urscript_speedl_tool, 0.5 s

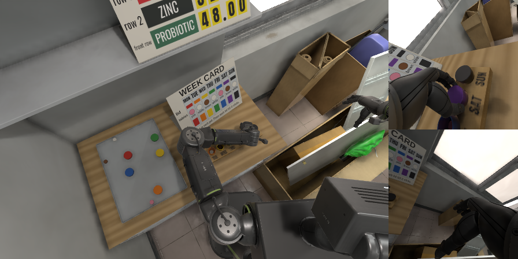R 578 637 330, 0 100 0, -6 0 100, 81, tips 13 -10 103, 18 89 104, 3 90 105, -11 90 102, -24 88 86. L 263 959 386, 0 100 0, -17 0 -99, 37, tips 12 -14 104, 20 -63 105, 3 -64 104, -8 -36 47, -18 -35 43. Base. Camera 1009, -2 92 39, 100 3 0

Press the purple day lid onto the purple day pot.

speedl(in_tool([0.000, 0.001, 0.001, 0.00, 0.00, 0.00]), a=5) # right
rq_move(0) # right
set_thumb([0.000, 0.000, 0.000]) # right
set_index([0.000, 0.000, 0.000]) # right
set_middle([0.000, 0.000, 0.000]) # right
set_ring([0.000, 0.000, 0.000]) # right
set_little([0.000, 0.000, 0.000]) # right
speedl(in_tool([0.001, -0.003, -0.014, 0.01, 0.00, 0.00]), a=5) # left
rq_move(185) # left
set_thumb([0.000, 0.000, 0.000]) # left
set_index([-0.001, 0.003, -0.003]) # left
set_middle([0.000, 0.000, 0.000]) # left
set_ring([0.000, 0.000, -0.002]) # left
set_little([0.000, 0.000, 0.000]) # left
set_base([0.000, 0.000, 0.000])
